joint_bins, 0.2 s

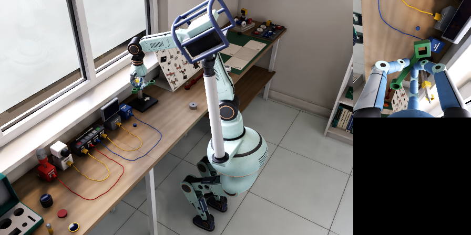R joints -21 7 89 -5 74 32, 432 151 242, 0 -1 -100, 99 -17 0, 7, tips 0 -14 145, 4 9 142, -5 9 141. Torso joints 145. Base. Camera -625 1346 1309, 44 -64 -63, -83 -56 0

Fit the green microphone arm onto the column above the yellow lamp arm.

151 129 113 132 142 139 83 128 128 128 128 128 128 128 128 128 128 128 128 128
